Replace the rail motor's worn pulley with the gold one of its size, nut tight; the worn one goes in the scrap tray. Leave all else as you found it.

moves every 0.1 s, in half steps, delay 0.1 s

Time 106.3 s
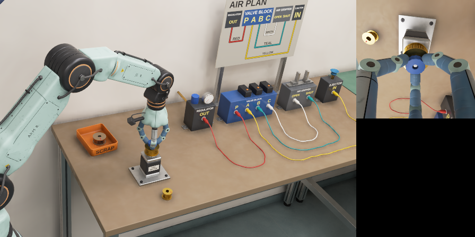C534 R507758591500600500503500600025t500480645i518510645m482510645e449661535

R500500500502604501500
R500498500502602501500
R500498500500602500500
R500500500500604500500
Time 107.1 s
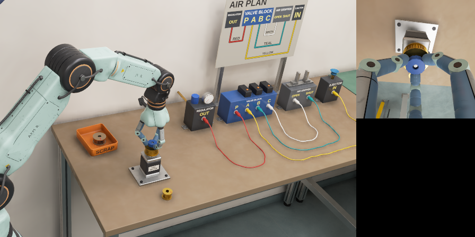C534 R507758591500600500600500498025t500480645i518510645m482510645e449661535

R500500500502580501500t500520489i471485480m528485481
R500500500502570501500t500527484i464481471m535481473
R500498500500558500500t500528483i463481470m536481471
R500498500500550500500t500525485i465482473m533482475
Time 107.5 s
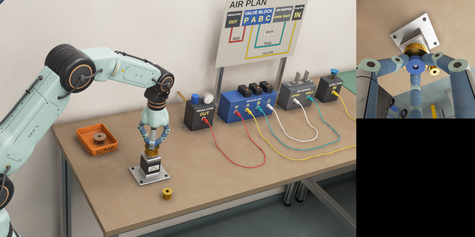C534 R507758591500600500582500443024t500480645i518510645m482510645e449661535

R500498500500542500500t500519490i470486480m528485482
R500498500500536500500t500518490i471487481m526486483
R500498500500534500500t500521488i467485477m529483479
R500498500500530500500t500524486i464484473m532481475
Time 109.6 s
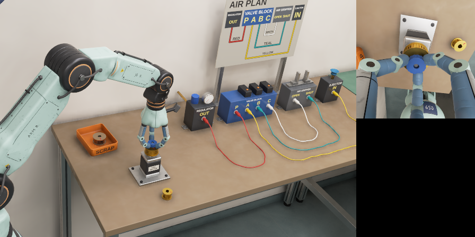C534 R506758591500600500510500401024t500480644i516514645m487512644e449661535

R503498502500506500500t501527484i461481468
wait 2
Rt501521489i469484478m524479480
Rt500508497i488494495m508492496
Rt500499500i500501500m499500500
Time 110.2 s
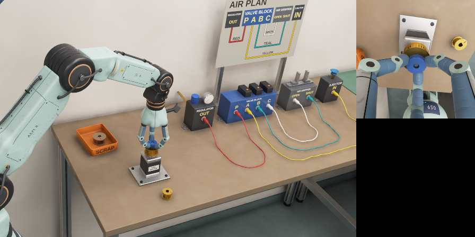C534 R506758591500600500509500400024t500480645i516514645m487513644e449661535

Rt500497500i502502500m497501500
Rt500495500i503503500m496501500
Rt500492500i508502500m491501500
Rt500494501i507500501m489501501
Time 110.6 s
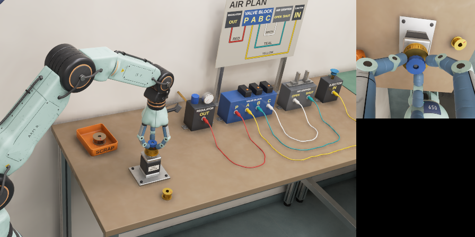C534 R507758591500600500507500400036t500473645i521517646m481516645e449661535

Rm491500501
Rt500499501i503499500m496500501
Rt500499501
Ri501500500
hold
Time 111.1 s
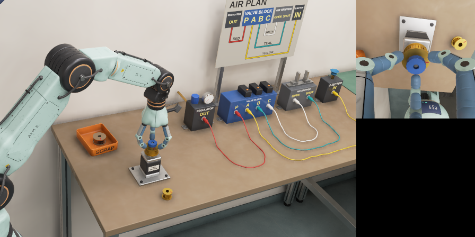C534 R507758591500600500507500400046t500469647i526516646m473516646e449661535

hold
R498480499500494500500t500490500i509505500m491505500
R498458499500488500500
R498446499500480500500t500492500i508504500
R495438497500472500500
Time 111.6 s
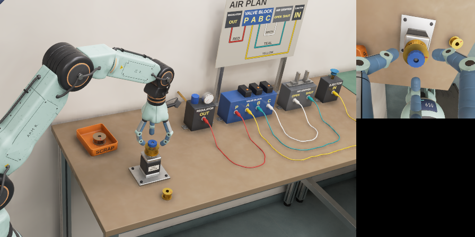C534 R506752591500600500513500401063t500461647i533520646m466520646e448660534

R488434493500460500500
R483430490500448500500
R476426489500432500500
R471426486499422502500
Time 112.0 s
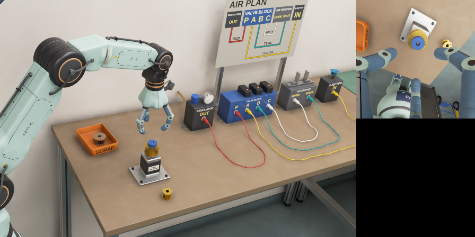C534 R504737589501600500546500411067t500459647i536521646m464521646e444655530

R471432483497424501500
R476442486498436499500
R482456492500452500500
R487472495499468502500
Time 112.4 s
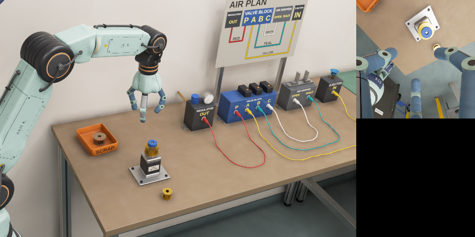C534 R498723586501600500585499447067t500459647i536521646m464521646e437650525

R495486497499484502500
hold
hold
hold
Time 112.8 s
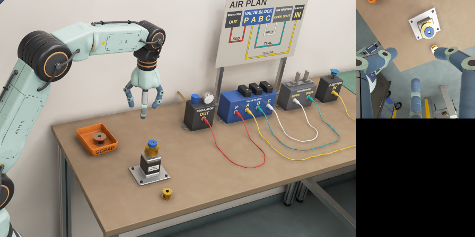C534 R497720585500600500590500456067t500459647i536521646m464521646e436649524

hold
hold
hold
hold
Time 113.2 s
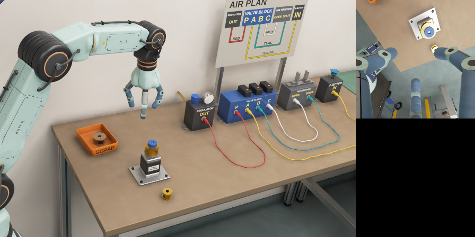C534 R497720585500600500590500456067t500459647i536521646m464521646e436649524

hold
hold
hold
hold
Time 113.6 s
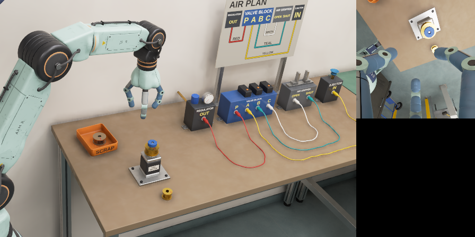C534 R497720585500600500590500456067t500459647i536521646m464521646e436649524

done
